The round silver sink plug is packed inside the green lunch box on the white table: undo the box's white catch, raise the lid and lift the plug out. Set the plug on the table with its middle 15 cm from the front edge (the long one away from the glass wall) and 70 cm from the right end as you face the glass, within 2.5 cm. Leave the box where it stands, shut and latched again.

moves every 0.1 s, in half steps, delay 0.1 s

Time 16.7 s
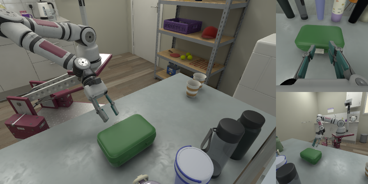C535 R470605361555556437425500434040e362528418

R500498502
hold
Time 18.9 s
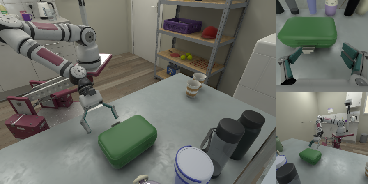C535 R463614353549558435420500439119e361534417

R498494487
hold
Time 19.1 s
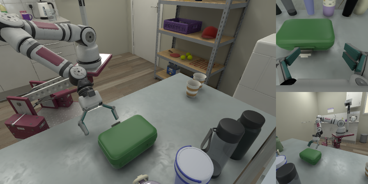C535 R463613350548559435419501441120e363532416

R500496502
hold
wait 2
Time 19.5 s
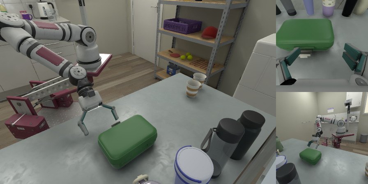C535 R463613350548559435419501441120e363532416

R503506496498500500500
R506516491498498502500
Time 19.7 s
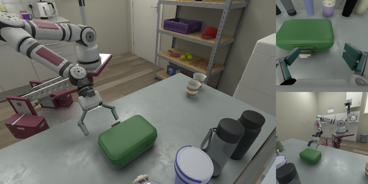C535 R463614350548559435419500441120e363534416

R504526493502498502500
R500528498507500506500
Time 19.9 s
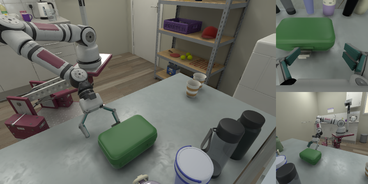C535 R464616349548559435420500440120e363535415

R500526502513500509500
R500522502516500513500
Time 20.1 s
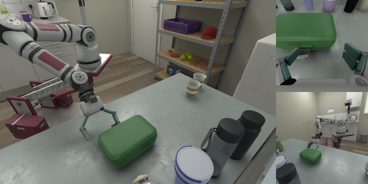C535 R464620349546564438420500440120e367533413

R498514500519500516500
R498508498521500517500
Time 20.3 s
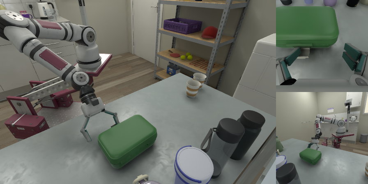C535 R465622349543570443420500440120e374526412

R502502492512502511500
R502496492503502507500
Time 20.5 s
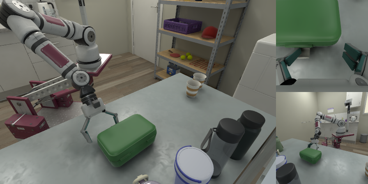C535 R465622348541574447420501440120e381519412

R499494496
R499486496
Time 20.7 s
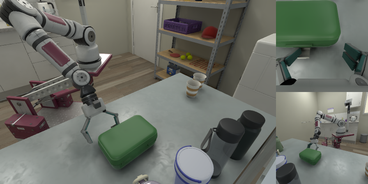C535 R465621348540575448420500440120e383518413

R500474498496500499500
R502462498
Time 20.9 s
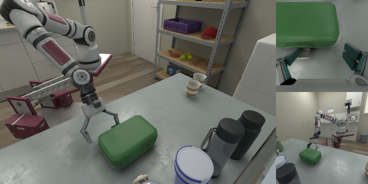C535 R465619347540575447420500440120e383516413

R503452495496500497500
R506446491496500497500
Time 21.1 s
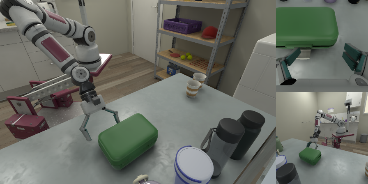C535 R466614347541574446420500440120e384513415

R507442485496502497500
R514438482496500497500
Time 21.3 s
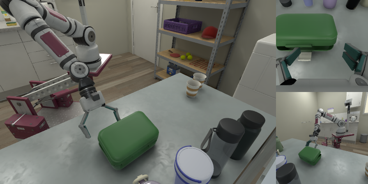C535 R467608345541573445420500440120e386508417

R519438475496500497500e531462517
R523438468496500497500e542462515
